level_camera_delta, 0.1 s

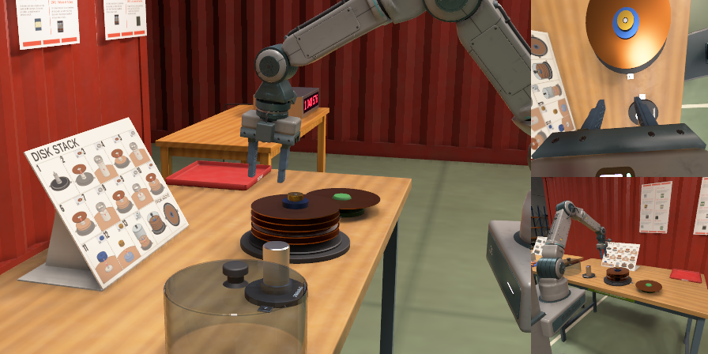R 1 346 1419, -9 99 8, 94 11 -31, 52. Base. Camera 547, 0 24 97, 100 0 0

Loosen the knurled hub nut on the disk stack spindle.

R520514551495537498500
